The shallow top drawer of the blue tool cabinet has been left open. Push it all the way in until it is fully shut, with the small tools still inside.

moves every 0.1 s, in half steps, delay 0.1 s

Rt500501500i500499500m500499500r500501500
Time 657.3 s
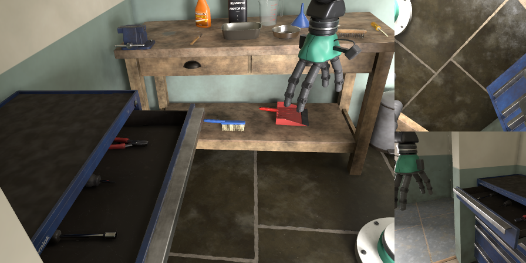C533 R562590422500600500419500441126t518426647i518574647m482574647r482426647e585528431

R496500498500498502500t500505500i500495500m500495500r500505500
R490500497502496506500
R482500495505492510500t500504500i500496500m500496500r500504500
R473498492505488512500t500503500i500496500m500496500r500504500
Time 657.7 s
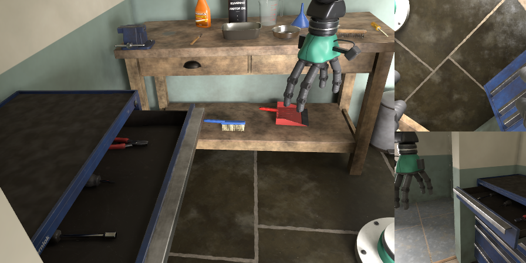C533 R561590421498600501420499440123t518430647i518569647m482569647r482431647e585528431

R463498486505482518500t500503500i500496500m500496500r500504500
R455494483507478522500t500503500i500496500m500496500r500504500
R451492481509476523500t500503500i500496500m500496500r500504500
R449490479509476523500t500503500i500496500m500496500r500504500
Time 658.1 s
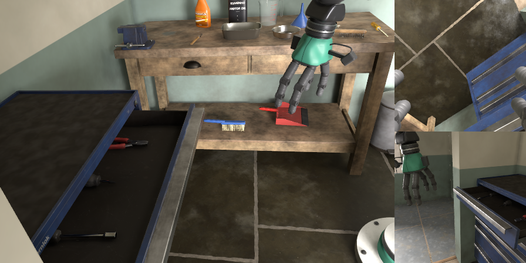C533 R551589418483598504431491428113t518435647i518564647m482564647r482436647e585528426

R447488477509476521500t500503500r500504500
R446486475509474521500t500503500i500496500m500496500r500504500
R446484475509472520500t500503500r500504500
R446482475509472520500t500503500i500496500m500496500r500504500
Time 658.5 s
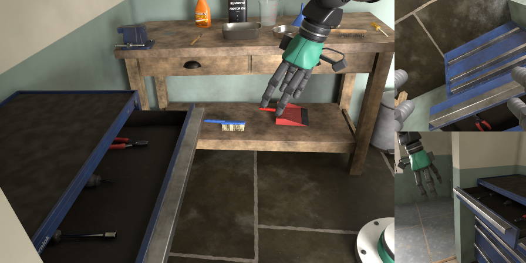C533 R539586413466594506449487415105t518439647i518560647m482560647r482441647e583528421

R446484475509474520500t500503500i500496500m500496500r500504500
R446484473511472517500t500503500r500504500
R444482471511472517500t500503500i500496500m500496500r500504500
R444480471511472517500t500503500i500496500m500496500r500504500
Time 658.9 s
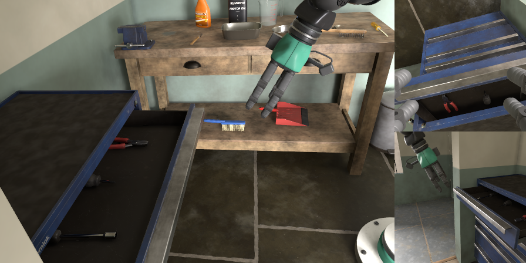C533 R528583408454588505467488406098t518442647i518556647m482556647r482445647e579528416

R446482469511470515500t500504500r500504500
R446482469511470513500t500504500i500496500m500496500r500504500
R448484471509474514500t500504500i500496500m500496500r500504500
R456486474509478514500t500503500i500496500m500496500r500504500
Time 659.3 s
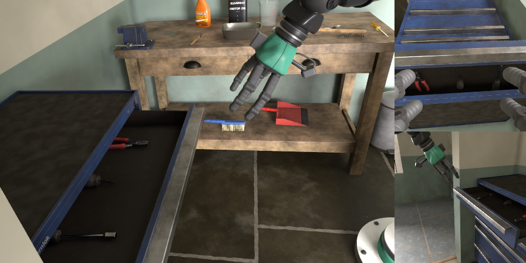C533 R515579401443582500490493401090t518446647i518552647m482552647r482449647e573528412

R465488480507482510500t500503500i500496500m500496500r500504500
R473490486504484508500t500503500i500496500m500496500r500504500
R481492489504490506500t500504500i500496500m500496500r500504500
R490496493502494504500t500504500i500496500m500496500r500504500
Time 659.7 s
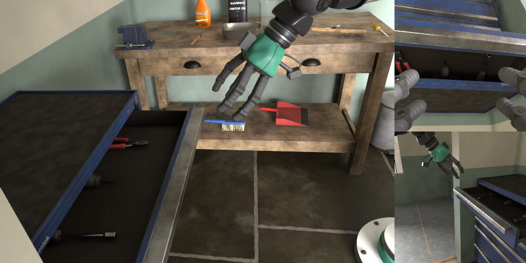C533 R507576396437577495506499400080t518451647i518547647m482547647r482454647e568528410

R494498496t500504500i500496500m500496500r500505500
R498498500500498500500t500503500i500495500m500495500r500505500
Rt500503500i500495500m500495500r500505500
Rt500503500i500495500m500495500r500505500
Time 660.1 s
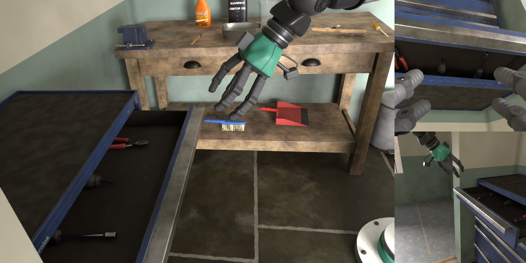C533 R505575395436576494509500400071t518455647i518542647m482542647r482459647e567528410

R500500500t500504500i500495500m500495500r500505500
Rt500505500i500495500m500495500r500505500
Rt500505500i500495500m500495500r500505500
R500502500t500505500i500495500m500495500r500505500
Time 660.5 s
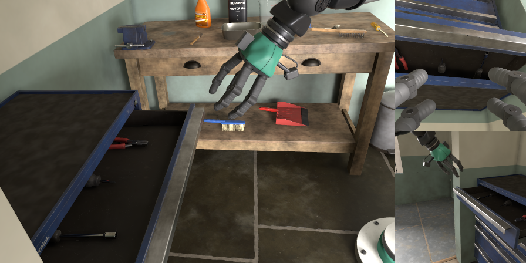C533 R505575395436577494509500400060t518460647i518536647m482536647r482465647e567528410

R500508500t500505500i500495500m500495500r500506500e500508498
R500518500t500505500i500494500m500494500r500506500e500518498
R500530500t500505500i500494500m500494500r500506500e500530500
R500538500t500505500i500494500m500494500r500506500e500538498
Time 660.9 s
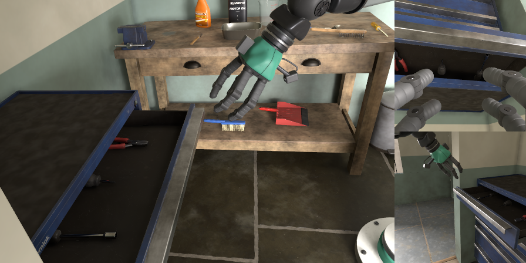C533 R505578395436577494509500400048t518466647i518531647m482531647r482471647e567530409

R500548500t500506500i500494500m500494500r500506500e496542498
R500556500t500506500i500494500m500494500r500506500e492542498
R500554500t500506500i500494500m500494500r500506500e494544498
R500552500t500506500i500494500m500494500r500506500e496544498
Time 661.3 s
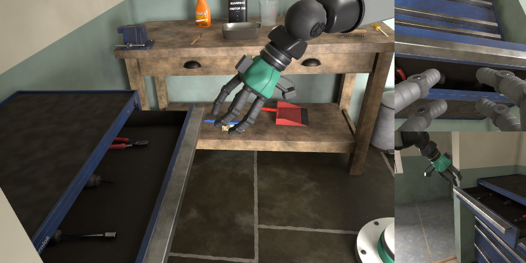C533 R506587395437578494509500400036t518472647i518525647m482525647r482477647e567539409

R500550500t500506500i500494500m500494500r500506500e498542498
R500552500t500506500i500494500m500494500r500506500e498542498
R500552500t500506500i500494500m500494500r500506500e498542498
R500550500t500506500i500494500m500494500r500506500e498542498
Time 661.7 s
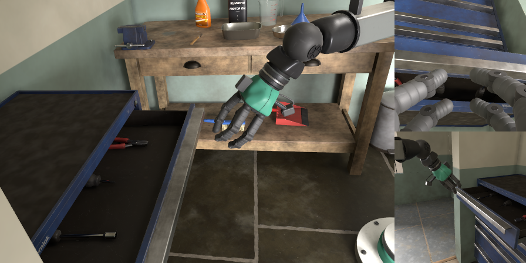C533 R506598395438578494509500400020t518481647i518517647m482517647r482485647e566549409

R500550500t500506500i500494500m500494500r500506500e500542498
R500552500t500506500i500494500m500494500r500506500e498542498
R500550500t500506500i500494500m500494500r500506500e498542498
R500550500t500506499i500494499m500494499r500505499e498542498
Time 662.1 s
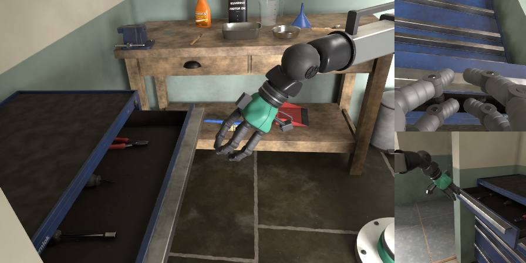C533 R506608395438578494509500400006t518488647i518510647m482510647r482492647e566559409

R500550500t500506499i500495499m500495499e498544498
R500550500t500502500i500498499m500498499e498542498
R500552500t500506497i500490495m500489495r500511495e498542498
R500552500t500507497i500489495m500488495r500513495e498542498
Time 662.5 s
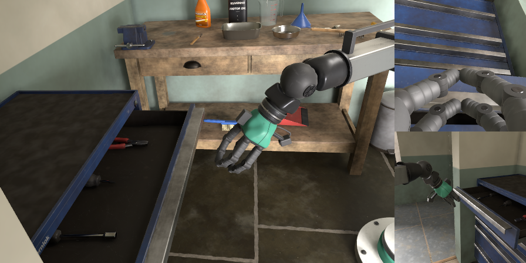C533 R506618395437578494509500400000t518493647i518506647m482507647r482494647e566569409

R498546500t500514492i500478488m500477487r500524487e500542500
R500536500t500507497i500488495m500487494r500513494e506542500
R500524500t500501499i500496499m500495498r500505498e506528500
R500510500i500497499
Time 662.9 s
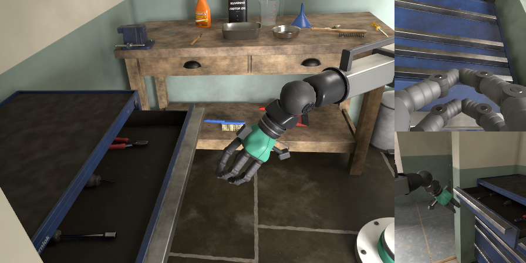C533 R505627395436577494509500400000t518494646i518505646m482506647r482495647e567579409

Rm500495498r500504498
Rr500505497
Rt500502499m500495497r500505497
hold
Rm500496498r500505498
R490500503
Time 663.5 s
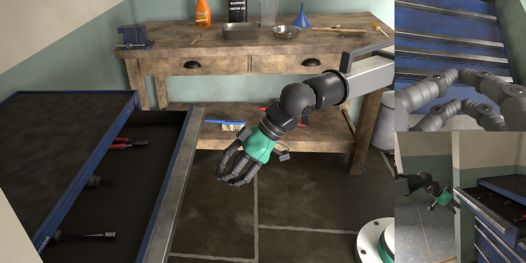C533 R505627395436577494509500400000t518492646i518505646m482507646r482494647e567580409

R476500503r500504498
R460500506500500502500
R450498509
R450498509500500502500m500496498
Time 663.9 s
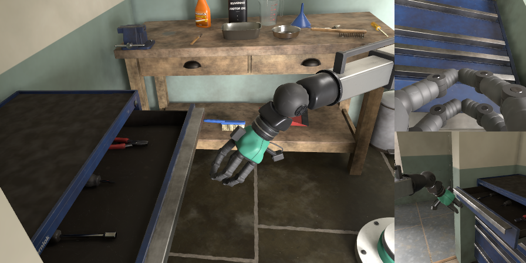C533 R502627395436577494509500400000t518492646i518505646m482507646r482495646e562580410

R456498507
R464498506
R470498506
R468498506
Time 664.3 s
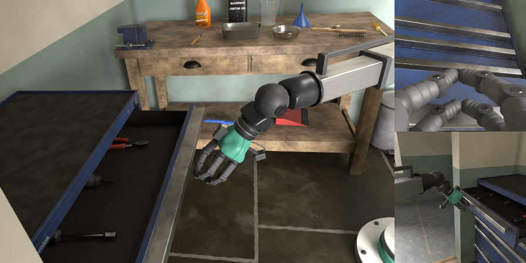C533 R492627397435576494509500400000t518492646i518505646m482507646r482494646e553581411

R456498507
R438500510m500496498r500503499
R426500510
R417500513
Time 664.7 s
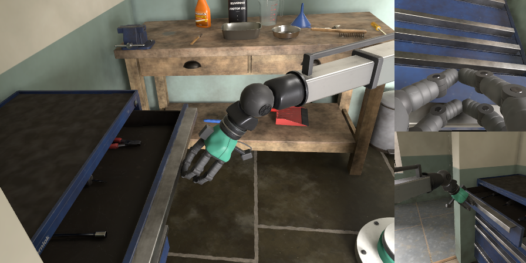C533 R484627398435576494509500400000t518492646i518505646m482508646r482495646e545581412

R413500513
R415500513r500502499
R419498513
R426498510
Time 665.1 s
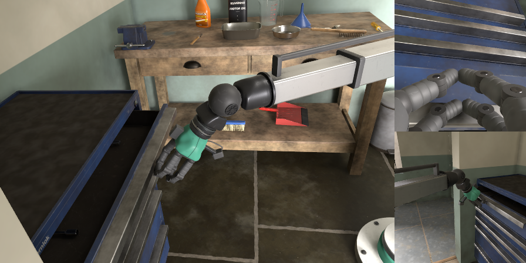C533 R464627401435576494509500400000t518492646i518505646m482508646r482495646e528581413

R434500510m500496498
R444500509
R452500507
R460500506m500497499
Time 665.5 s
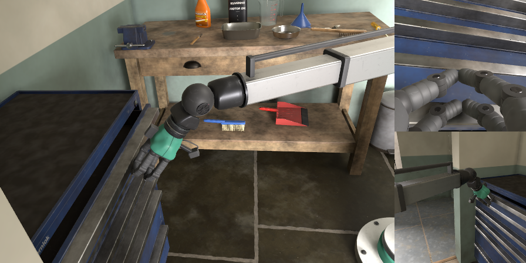C533 R450627403435576494509500400000t518492646i518505646m482508646r482495645e514580415

R468500506
R476500503
R482500503
R484500503
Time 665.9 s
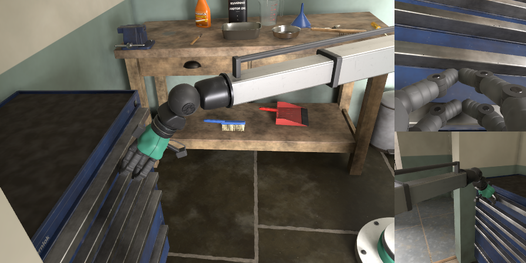C533 R443627404435576494509500400000t518492646i518505646m482508646r482495646e507580416

R484500503
R490500501
hold
hold
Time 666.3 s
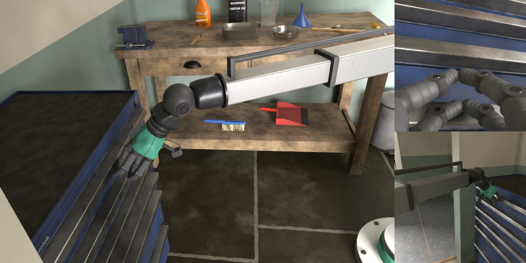C533 R441627405435576494509500400000t518492646i518505646m482508646r482495645e504580416

R510500495t500499500i500500499m500500501r500498501
R526500494t500478506i500523506m500523506r500475507
R552500491t500453506i500554505m500550505r500448506
R569500488t500439499i500563500m500562499r500436500
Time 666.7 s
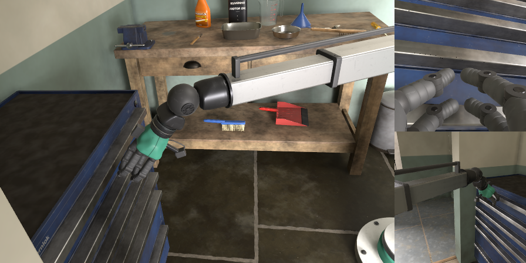C533 R445627404435576494509500400019t518480650i518515650m482518650r482483650e507580416

R585500487i500550495m500549495r500450495
R593500487t500476494
R595500484r500490496
R591502485m500502499
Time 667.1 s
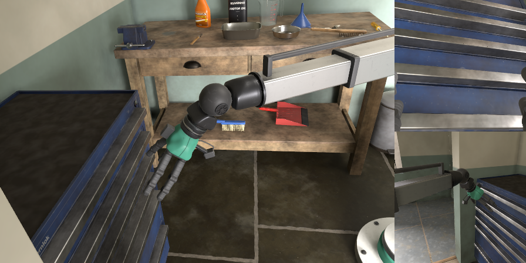C533 R464627401435576494509500400126t518426647i518573648m482575647r482426648e525580414

R577502487r500500499
R563500488m500499500
R542502494t500501500
R526502496
